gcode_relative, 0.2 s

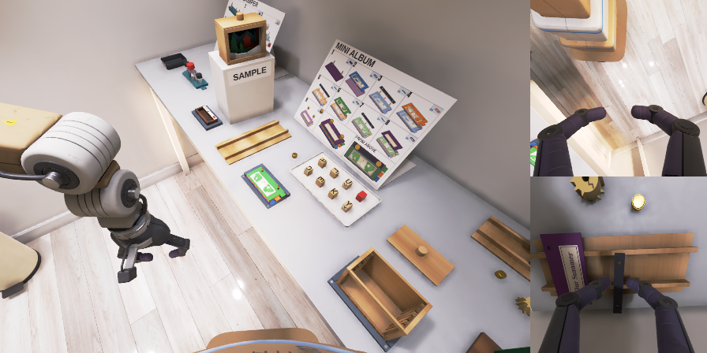R 280 -686 44, 0 0 -100, 89 45 0, 22, tips 0 -20 147, 0 19 147. L 298 200 97, 0 0 -100, -8 100 0, 32, tips 0 24 130, 0 -24 131. Base. Camera 92 -7 604, 63 -3 -77, -5 -100 0

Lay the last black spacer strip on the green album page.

T1 G91 G1 X0.1 Y1.3 Z-2.0 A0.0 B0.0 C0.0 S21.7
T2 G91 G1 X0.3 Y0.1 Z-0.1 A0.0 B0.0 C0.0 S32.0
